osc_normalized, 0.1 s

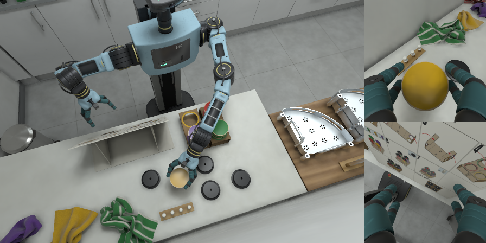R 287 -404 230, 24 12 -96, 42 -91 -1, 103, tips 19 -60 131, 19 60 132, -19 60 131, -19 -60 131. L 662 -178 119, 45 -65 -62, -82 -57 1, 75, tips 19 44 131, 19 -46 131, -19 -50 131, -19 50 131. Base. Camera 823 -209 1087, -39 14 -91, 36 93 -2

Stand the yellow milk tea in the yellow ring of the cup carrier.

[0.000, 0.000, 0.000, 0.000, 0.000, 0.000, -0.86, 0.000, 0.000, 0.000, 0.000, 0.000, 0.000, 0.000, 0.000, 0.000, 0.000, 0.000, 0.000, -0.003, -0.003, 0.000, 0.000, 0.000, 0.000, -0.16, 0.000, -0.024, -0.003, 0.000, 0.039, -0.002, 0.000, 0.041, 0.000, 0.000, -0.040, 0.000, 0.000, 0.000, 0.000]
